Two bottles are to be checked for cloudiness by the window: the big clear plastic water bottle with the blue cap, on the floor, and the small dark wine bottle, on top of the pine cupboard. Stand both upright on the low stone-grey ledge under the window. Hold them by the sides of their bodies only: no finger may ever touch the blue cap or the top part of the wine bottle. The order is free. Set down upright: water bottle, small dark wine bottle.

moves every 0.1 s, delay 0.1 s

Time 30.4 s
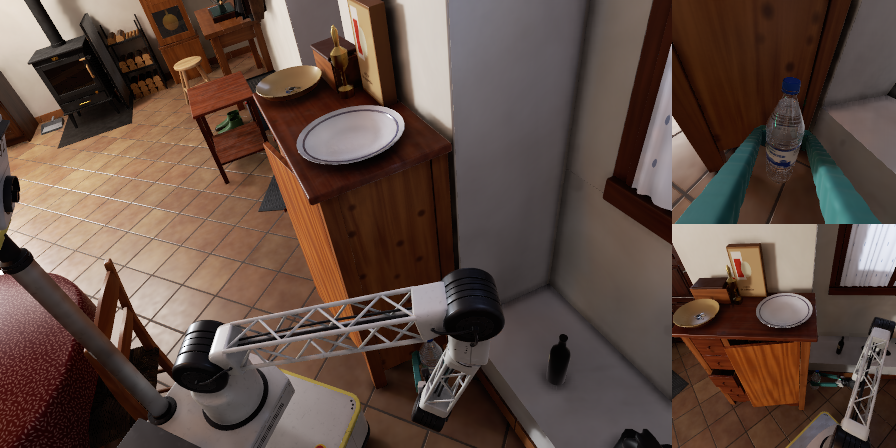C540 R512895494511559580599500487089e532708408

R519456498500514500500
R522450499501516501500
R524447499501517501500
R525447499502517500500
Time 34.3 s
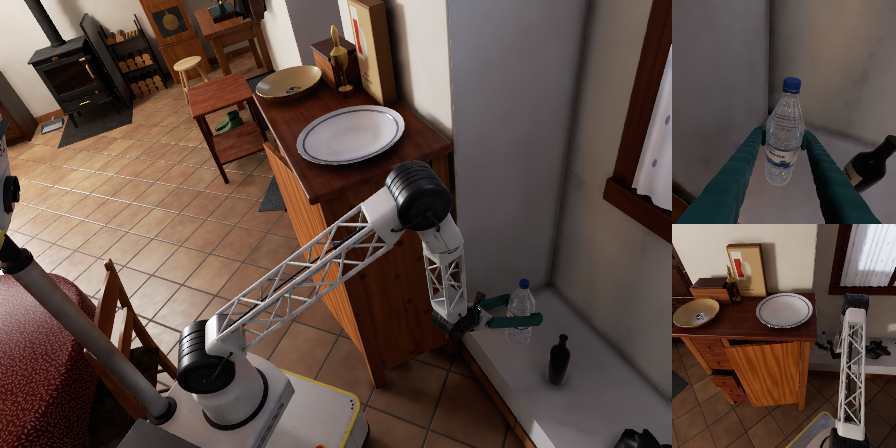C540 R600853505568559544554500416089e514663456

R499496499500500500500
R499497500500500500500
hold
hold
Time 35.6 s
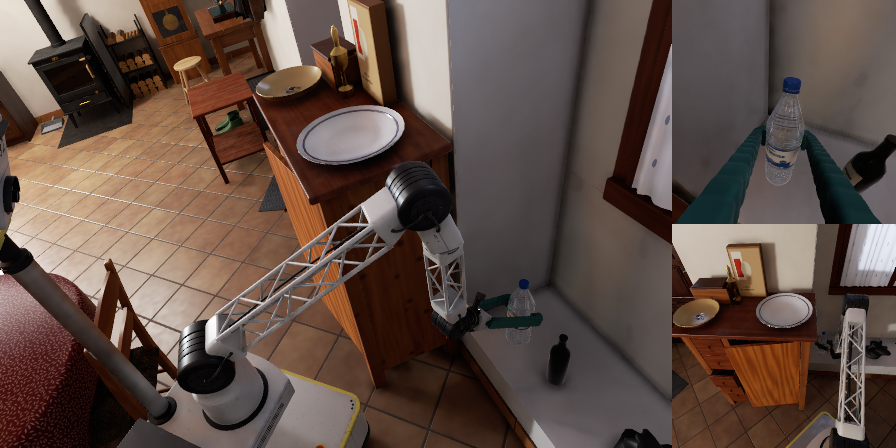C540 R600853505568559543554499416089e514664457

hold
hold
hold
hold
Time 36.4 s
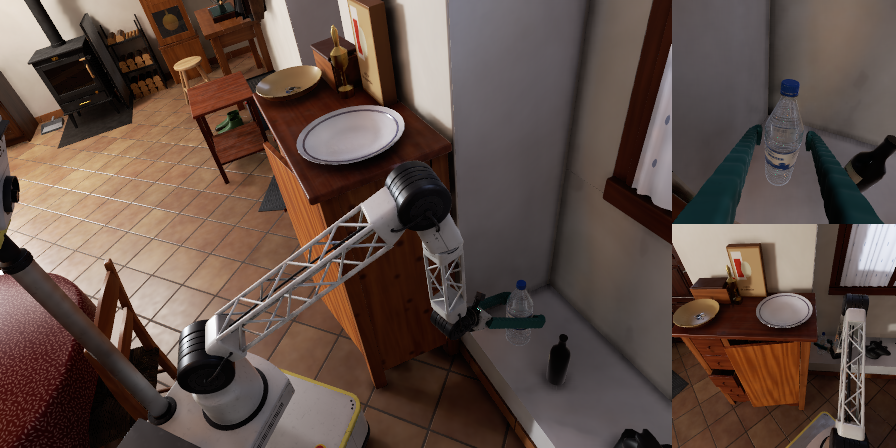C540 R600853505568558544554499416115e514664457

hold
hold
hold
hold
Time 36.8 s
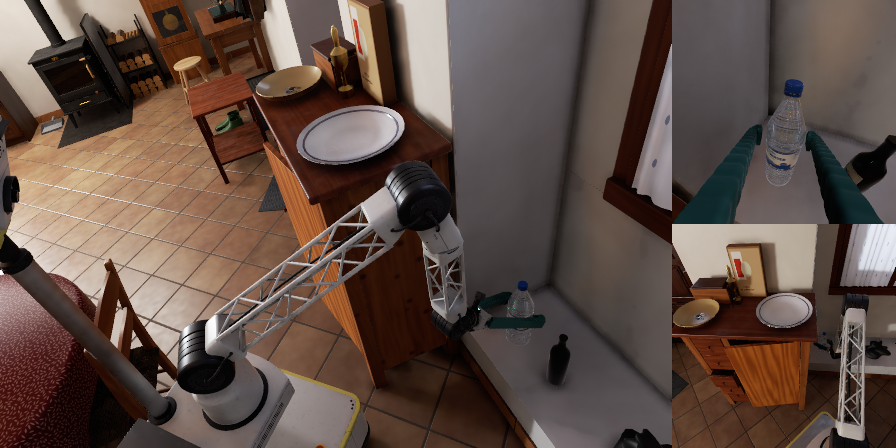C540 R600853506568559543554499416115e514664457

hold
hold
hold
hold
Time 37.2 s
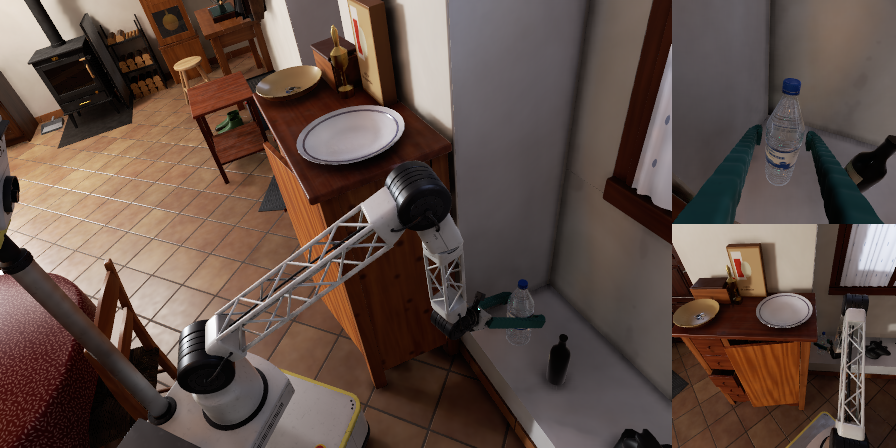C540 R600853506568559543554499416115e514664457

R496497498500500501509
R492493495501500501515
R486487490
R479481486500500500524
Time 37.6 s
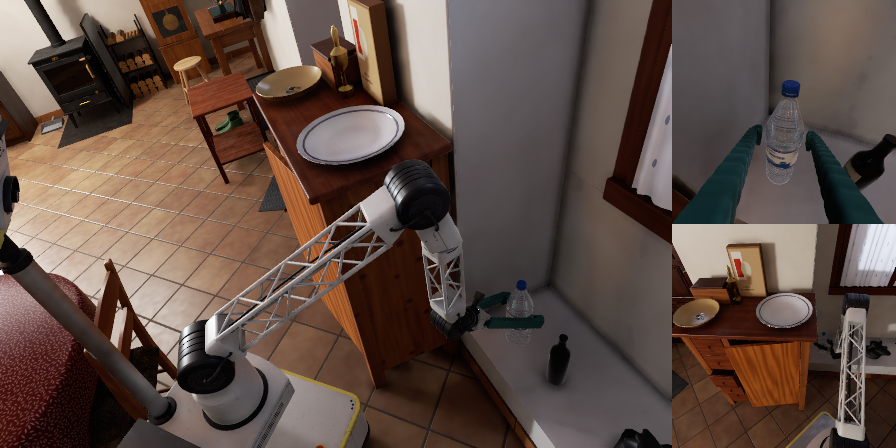C540 R598852504568559544554500416115e513662456

R471474483
R467472480500499500532
R466470479
R466471479500500501538
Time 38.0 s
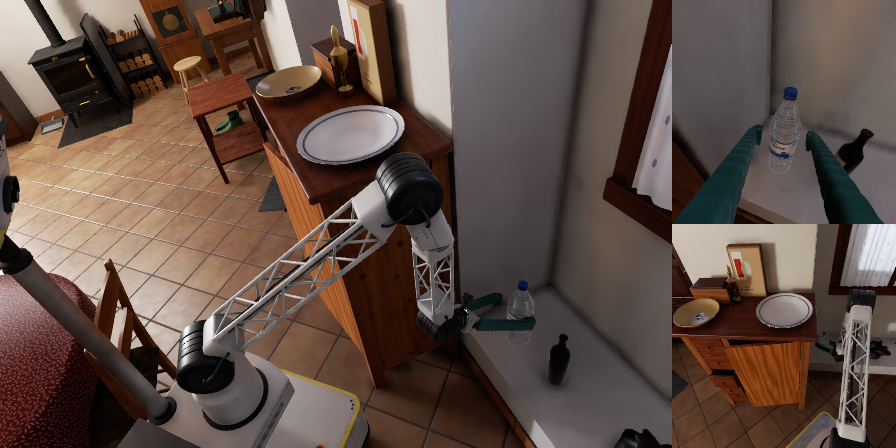C540 R587842497568559544554500416115e509652450

R469474481
R475478485500499500528
R483485490
R490491494
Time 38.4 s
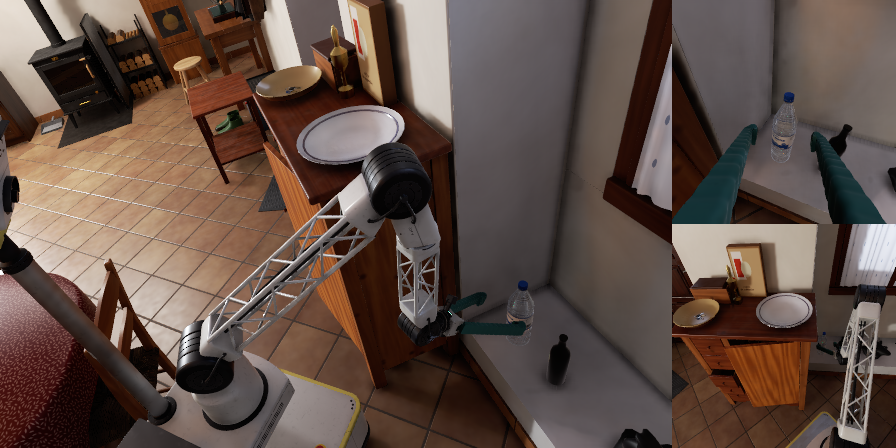C540 R574831489568559544554500416145e502640443

R495496497
hold
hold
hold
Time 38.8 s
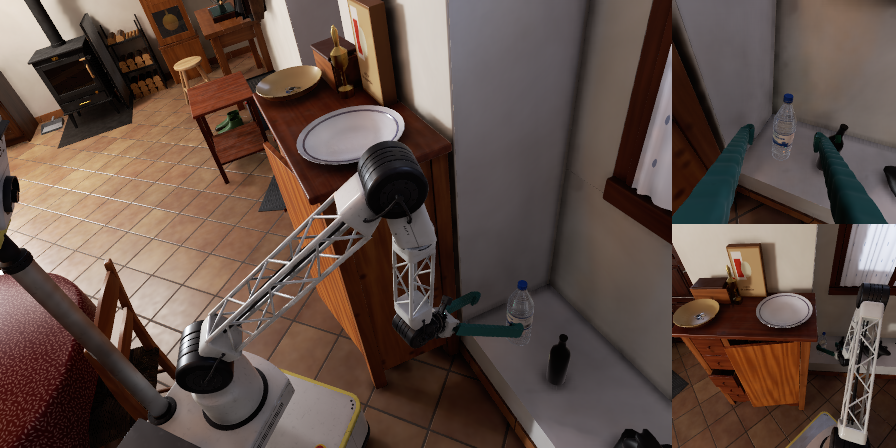C540 R571828487568559544554500416155e501638441

hold
hold
hold
hold
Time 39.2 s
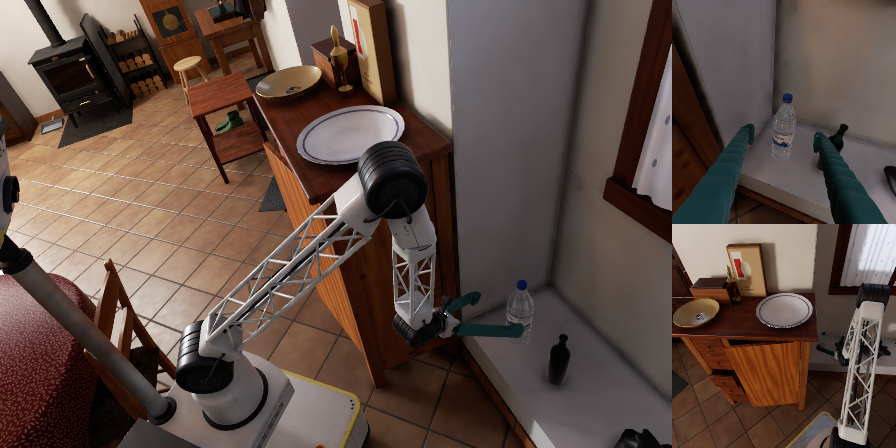C540 R571828487568559544555500416155e501638441

hold
hold
hold
hold
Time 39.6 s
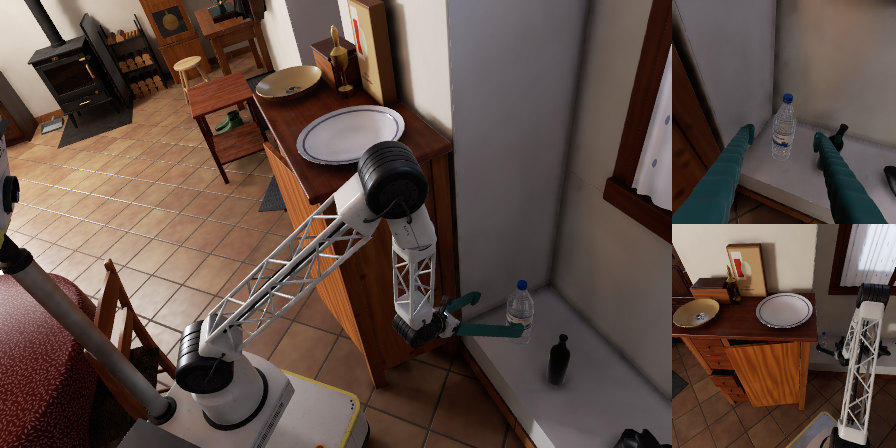C540 R571828487568559544555500416155e501638441

hold
hold
hold
hold
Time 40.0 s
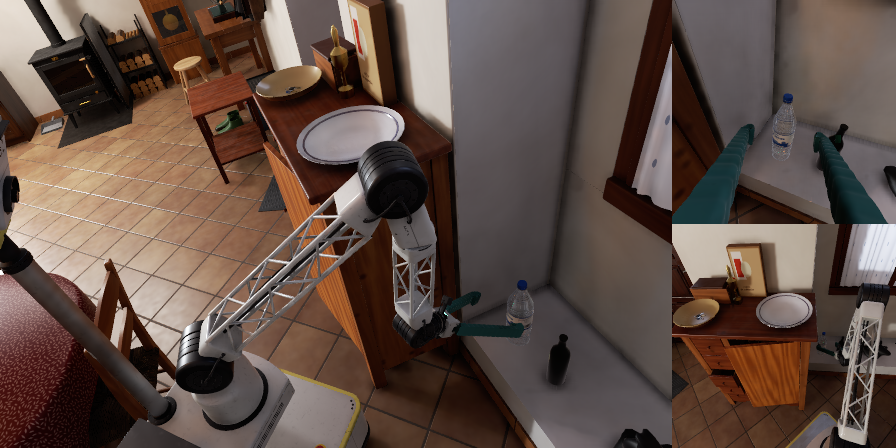C540 R571828487568559544555500416155e501638441

hold
hold
hold
hold
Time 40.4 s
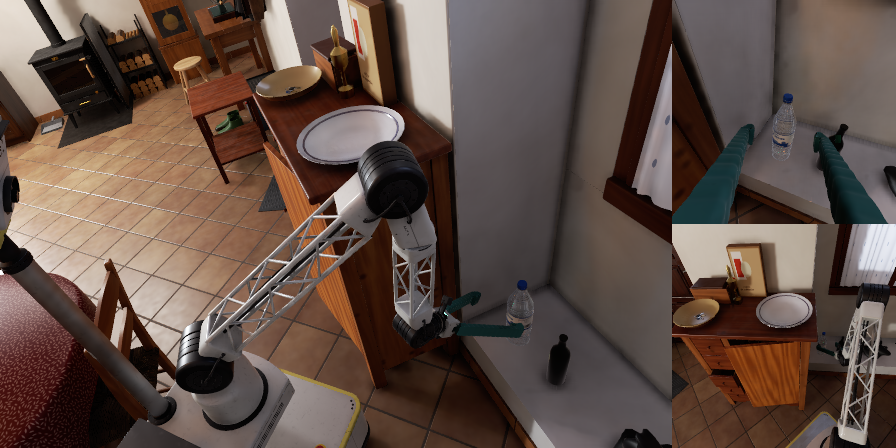C540 R571828487568559544555500416155e501638441

done
